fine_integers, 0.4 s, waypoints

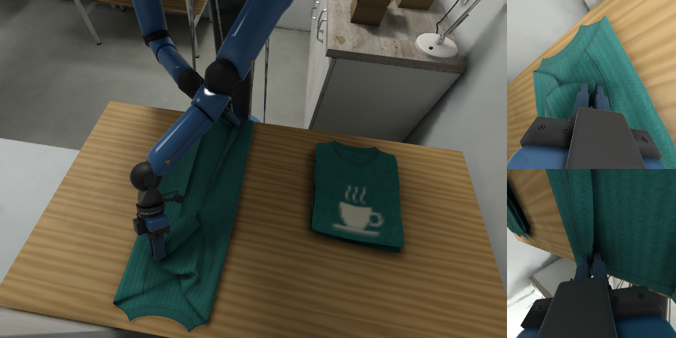R 251 85 25, -3 64 -77, 3 -77 -64, 11. L 754 -17 31, 64 16 -75, -43 -73 -53, 15. Base. Camera 875 251 787, -50 -7 -86, -19 98 3
25088,8527,2514,-24453,-429,197,1077,75355,-1694,3135,-24771,8641,-8236,1516,0,0,0

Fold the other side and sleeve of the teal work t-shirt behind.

25096,8725,2706,-24446,-433,200,2057,75525,-1358,3383,-24763,8651,-8230,2744,0,3,0
